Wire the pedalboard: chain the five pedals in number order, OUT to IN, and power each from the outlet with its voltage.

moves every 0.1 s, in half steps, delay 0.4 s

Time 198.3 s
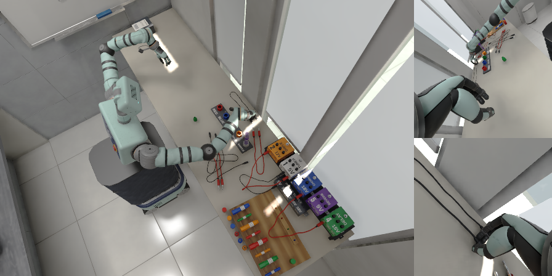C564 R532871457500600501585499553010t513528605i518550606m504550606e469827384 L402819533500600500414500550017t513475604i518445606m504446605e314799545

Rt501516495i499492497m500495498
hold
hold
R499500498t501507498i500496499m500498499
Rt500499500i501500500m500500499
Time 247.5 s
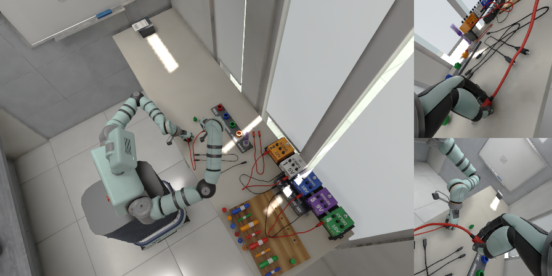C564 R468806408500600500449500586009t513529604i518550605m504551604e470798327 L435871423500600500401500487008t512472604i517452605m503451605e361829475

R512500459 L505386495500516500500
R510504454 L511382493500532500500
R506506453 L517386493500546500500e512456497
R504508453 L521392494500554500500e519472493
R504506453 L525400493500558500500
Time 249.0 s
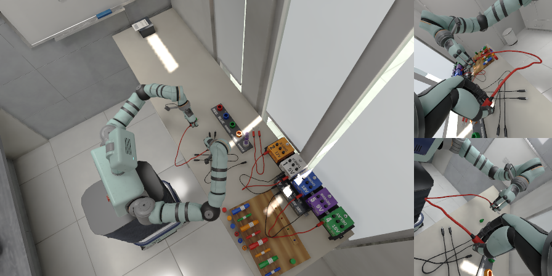C564 R474811382500600500449500586009t513529604i518550605m504551604e474803302 L450813419499600500435500576008t512472604i517452605m504451605e380803467

R498496499
B501498500
B503493500
B507484500
B511474500
B515466500
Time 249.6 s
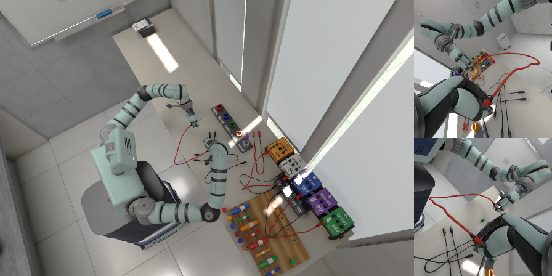C564 R473811382500600500449500586009t513529604i518550605m504551604e474803301 L451811419499600500441500581008t512472604i517452605m504451605e382802466

R506500492501500502500 B519459499
B522452499
B524446499
Lt500484494 B525442499
B526440499
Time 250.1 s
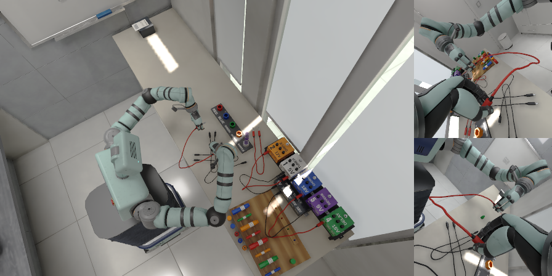C564 R483811375501600500449500586009t513529604i518550605m504551604e483803295 L460811413499600500441500581008t512472604i517452605m504451605e392803459

B527439499
B527439499
B527441500
B525444500
B523448499
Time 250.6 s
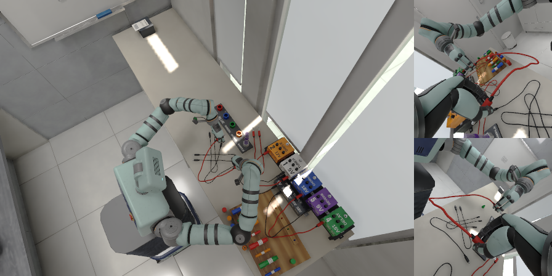C564 R510811356500600500449500586009t513529604i518550605m504551604e510803276 L487811393499600500441500581008t512472604i517452605m504451605e419803440

B521454499
B518460499
L493498504499500498500 B514468500
B510476500
L493496504 B507485500
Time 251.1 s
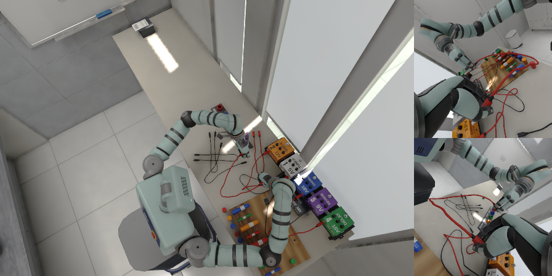C564 R539812335500600500449500586009t513529604i518550605m504551604e538803255 L517811372499600500441499581008t512472604i517452605m504451605e447803420

hold
hold
hold
hold
hold
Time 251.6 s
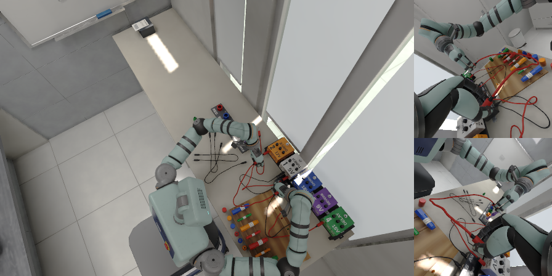C564 R553811324500600500449500586009t513529604i518550605m504551604e552803245 L531811362500600500441500581008t512472604i517452605m504451605e461803410

hold
hold
hold
hold
hold
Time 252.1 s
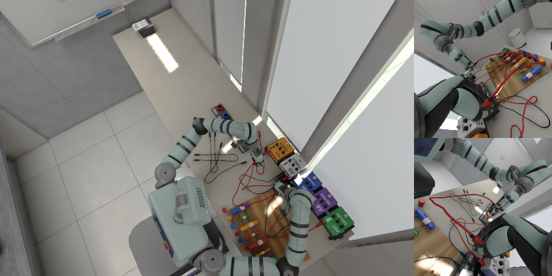C564 R553811325500600500449500586009t513529604i518550605m504551604e552803245 L530811363500600500441500581008t512472604i517452605m504451605e462803410

hold
hold
R518500514 L520500511501502498500
R538508531 L541510522503504497500
R548538541 L551540526505508495500
R548570539498500501500 L550570524506512490500
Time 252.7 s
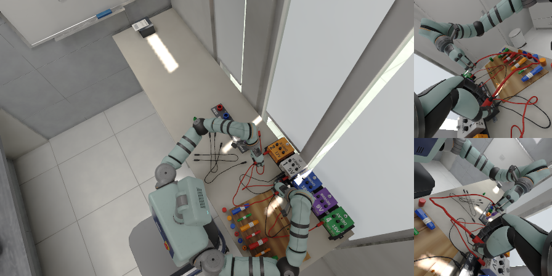C564 R553811325500600500449500586009t513529604i518550605m504551604e552803245 L531811363500600500441500581008t512472604i517452605m504451605e462803410

R537590529 L538590519505512488500
R526600520500498500500 L524600512506512490500
R518604514 L515602510506510490500i500509497m500508496
R515600510 L515598508504506493500
R512576507 L512576507503504495500
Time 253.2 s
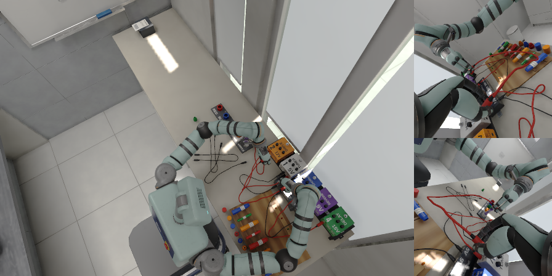C564 R563820333499600499449500586009t513529604i518550605m504551604e552807254 L541820368504600503446500584008t512472604i517452605m504451605e467808406

R508550506 L507550504
R502522501 L501522502
R498504499
hold
hold
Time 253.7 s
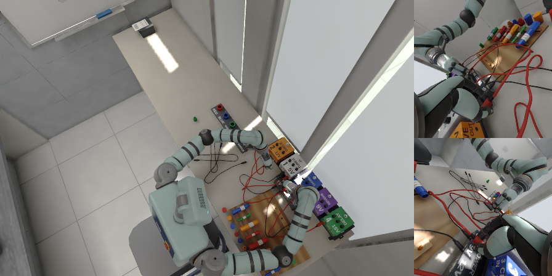C564 R569847337498600499448500586009t513529604i518550605m504551604e551823257 L548847371511599506453500588008t512472604i518452605m503452605e467826405

hold
R502496501
R505496505501498502500
R505496505
R505496503
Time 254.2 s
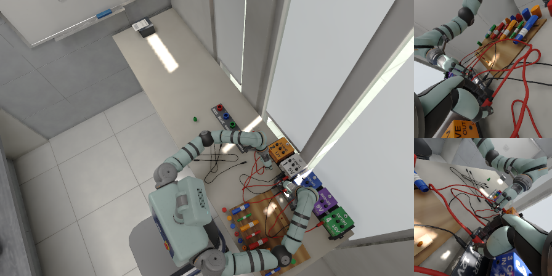C564 R569850337499600499448500586009t513529604i518550605m504551604e551824257 L548850372512599506454500589008t512472604i518452605m503452605e466828404

R507496502
R507496504
R507496504
R507496504
hold
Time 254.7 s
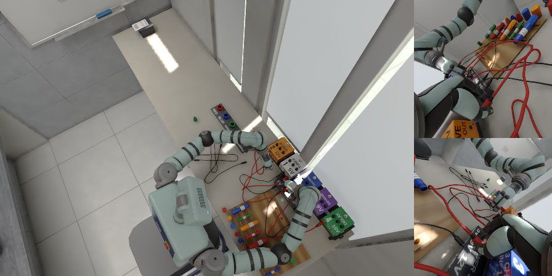C564 R571850338498600499448499585009t513529604i518550605m504551604e551824260 L548850372512599506454500589008t512472604i518452605m503452605e466828404

R500498500
hold
hold
R501496502
R505498503t503525489i499481491m499492497
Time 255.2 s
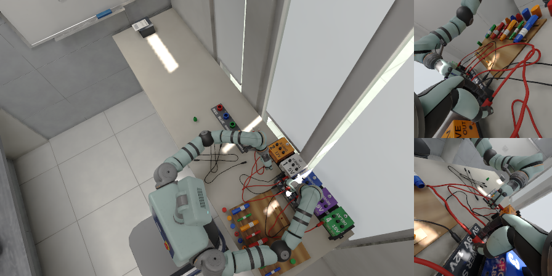C564 R573850340498600499448499585009t513529604i518550605m504551604e550823262 L548850372512599506453500589008t512472604i518452605m503452605e466828404

R509498504t505536478i498473485m500488494
R512498505t505537477
R512498507t505537477i497473484 L500498500
R510496506i497472484m500488494
R509496502t503536478m500488494
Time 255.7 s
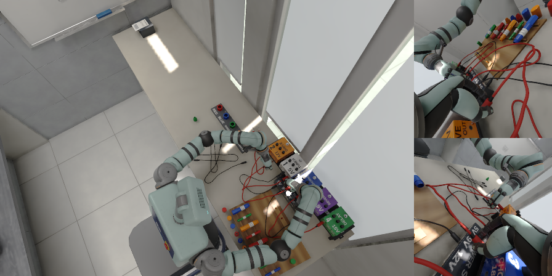C564 R574850340498600499448499585008t514530604i518550605m504551604e550823263 L548850372512599506454500589008t512472604i518452605m503452605e466828404

hold
hold
R504498501
R500496500t502535479i497473485m502489495
R498496499
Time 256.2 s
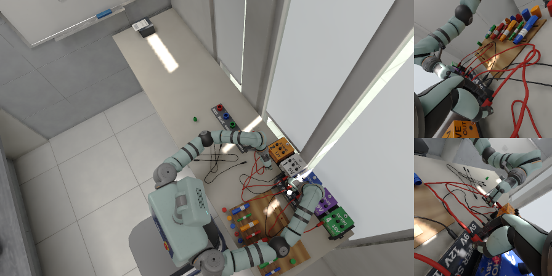C564 R576850341498600499447499585007t516531604i519550605m502550604e550821267 L548850371512599506454500589008t512472604i518452605m503452605e466828404

R497496497t500527486i498479490m501492496
R497496497501500502500t500510497i499492498m500497499
Rt501500500i501500500m499500500
R498496499t501499500i501501500m499501500
Rt501499500i501501500m499502500
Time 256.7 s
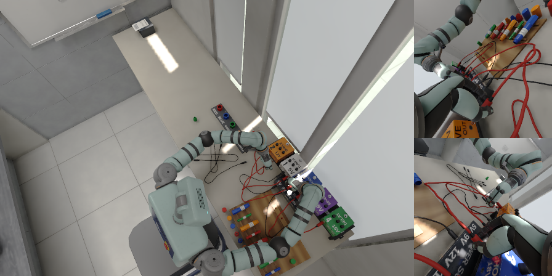C564 R576850341498600499447500585007t516531604i519550605m504550604e550822266 L548850372512599506454500589008t512472604i518452605m503452605e467828404

Rt500498499i500502499m499502499
Rt500497499i500503499m500503499
R493496496m500502500
R488496495499500498500t500497500m500501501
R483496490501502496500t498498500i499500500m501499501
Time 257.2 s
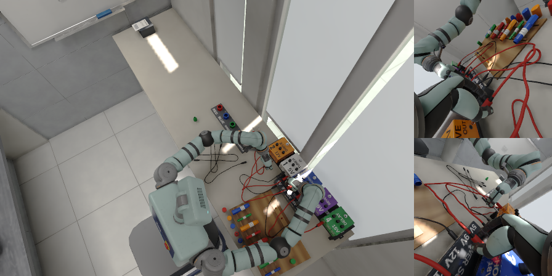C564 R576850341497600499447499585012t516528604i519553606m502552604e550822266 L548850372512599506453500589008t512472604i518452605m503452605e466828404

R478498487t497501501i499499500m501500501
R480498489t497503501i499497501m501496501
R488498493502500499500i499497501
R493496496t500504500i500496500m500495500
Rt500505500i500493500m500494500
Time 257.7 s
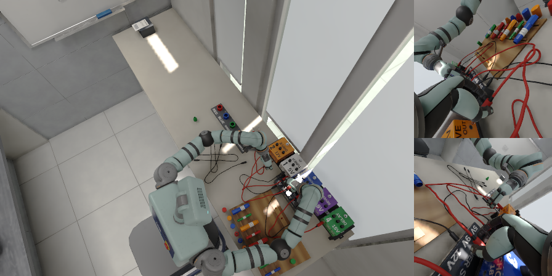C564 R574850340499600499448500585018t515524604i519555605m502555604e550823263 L548850372512599506454500589008t512472604i518452605m503452605e466828404

Rt500505500i500494500m500494500
Rt500503500i500494500m500500499
Rt500502499i500495499m500497498
R500498500t501516494i499490495m501492496
R502498501t504530485i498481490m501486494
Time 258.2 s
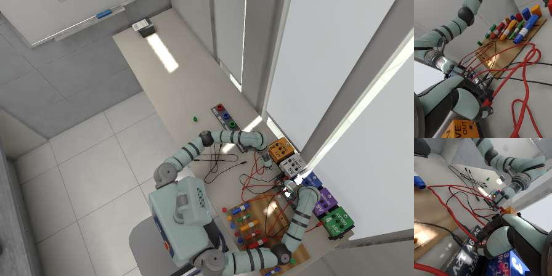C564 R571850339499600500448499585009t513529605i518550606m503550606e551824259 L548850372512599506453500589008t512472604i518452605m503452605e466828404

R507498502t505538477i498475485m501484492
R514498505i498476486
R521498509
R527498513
R525502514
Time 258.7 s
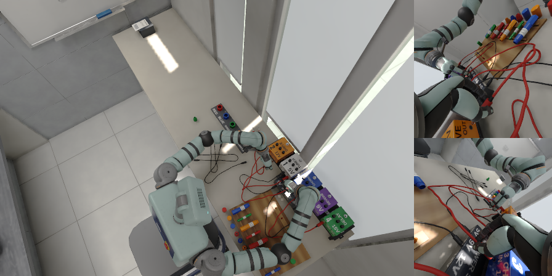C564 R571850339499600500448499585003t514531604i518545605m503549605e551824260 L548850372512599506454500589008t512472604i518452605m503452605e466828404

R519500509
R521500509
R521502509
Rt499533480
R514506506499502498500
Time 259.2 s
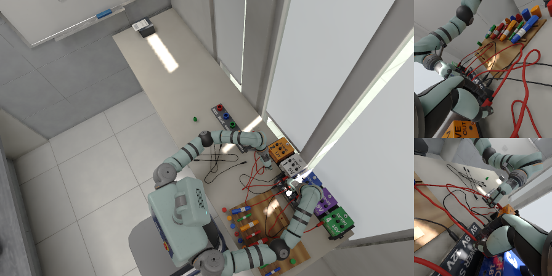C564 R575850341499600500448499585002t516532604i518545605m506549606e550823265 L547850371512599506454500589008t512472604i518452605m503452605e467828404

hold
hold
R501506498t499530481m498484492
R492506492t497521488i498484491m498488494
R492506492t495503498i499500498m498499498 L502498501
